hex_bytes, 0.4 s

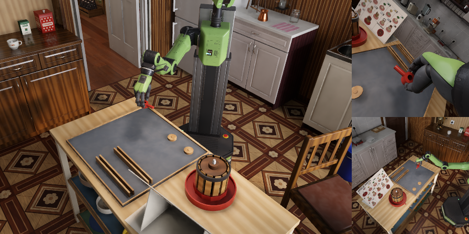R -125 858 1276, 1 100 -1, -43 0 -90, 26, tips 15 27 124, 24 69 125, 6 67 125, -10 43 56. Base. Camera 1093, 2 59 80, 100 -3 0

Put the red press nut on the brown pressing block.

8148037FF800800800E13800800800800800800800800800800800800BE78489C7
